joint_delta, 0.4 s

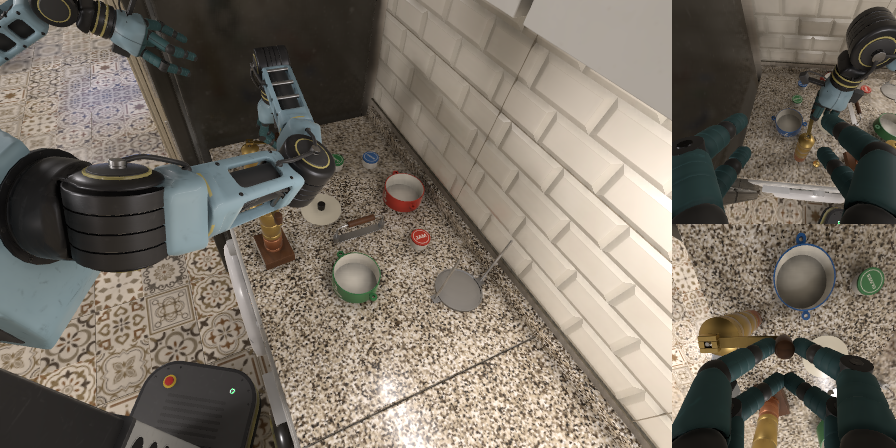R joints 59 36 -54 73 -119 90 -81, 588 -258 207, 10 4 -99, 29 -96 -1, 13, tips 19 -14 130, 19 15 130, -19 6 127, -19 -6 127. L joints 67 22 -56 94 63 -61 95, 585 -63 412, 46 -67 -58, -82 -57 0, 67, tips 19 42 131, 19 -42 131, -19 -42 131, -19 42 131. Torso joints 916. Base. Camera -126 -471 813, 61 4 -79, 13 -99 5

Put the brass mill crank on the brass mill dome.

R500500500500500500500529t500483500i500515500m500520503r500481503 L500500500500500500500501t500500500i500500500m500500500r500500500
